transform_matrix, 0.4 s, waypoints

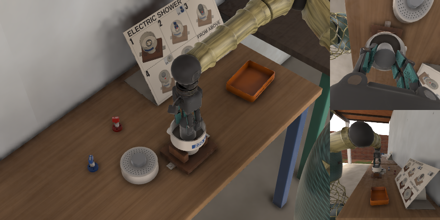R 588 97 153, 0 0 -100, 99 -13 0, 50. Camera -161 826 1388, 51 -43 -75, -69 -72 -5
matrix: 0.129 0.992 0.000 0.588 0.992 -0.129 0.003 0.097 0.003 0.000 -1.000 0.153; gripper: 0.050

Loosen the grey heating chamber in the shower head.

matrix: 0.129 0.992 0.001 0.589 0.992 -0.129 0.003 0.097 0.003 0.000 -1.000 0.151; gripper: 0.063
